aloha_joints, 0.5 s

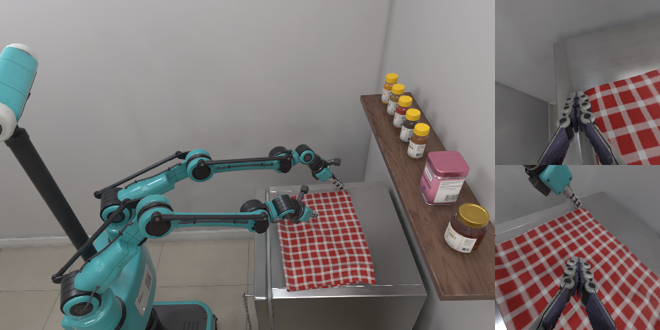R joints -22 54 116 20 51 -30, 781 205 919, 48 49 -73, 71 -70 -1, 0. L joints 17 74 103 14 52 -22, 924 396 872, 64 0 -76, 0 -100 0, 0. Torso joints 97. Camera 648 -742 2005, -8 76 -65, 100 3 -9
[0.290, 1.290, 1.790, 0.236, 0.902, -0.376, 0.00, -0.391, 0.936, 2.027, 0.350, 0.893, -0.521, 0.00, 0.097]

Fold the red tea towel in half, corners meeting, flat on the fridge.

[0.289, 1.304, 1.783, 0.232, 0.905, -0.374, 0.00, -0.278, 0.950, 2.019, 0.201, 0.820, -0.298, 0.00, 0.096]
